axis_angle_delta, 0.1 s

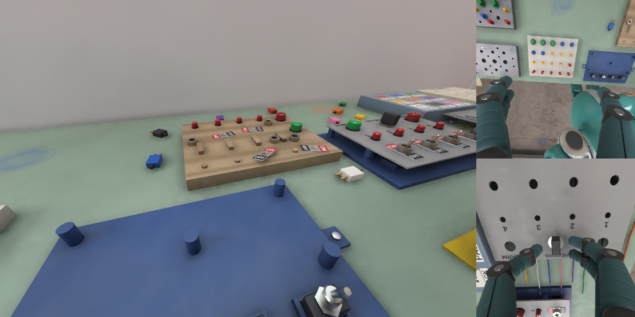R 332 -752 66, 0 0 -100, -100 1 0, 40, tips 0 -29 146, 12 28 147, -12 28 147. L 306 315 391, 0 0 -100, 0 -100 0, 126, tips 0 75 145, 12 -74 147, -12 -74 147. Base. Head -18 33. Camera 193 -27 181, 80 -26 -55, -30 -95 0

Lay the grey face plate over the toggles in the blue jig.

right position: 0.1 0.0 -1.2; rotation: -0.63 -0.73 -0.27 0.1; thumb: 0.0 0.0 0.0; index: 0.0 0.0 0.0; middle: 0.0 0.0 0.0
left position: 0.0 0.0 0.0
head: 0.0 -0.1
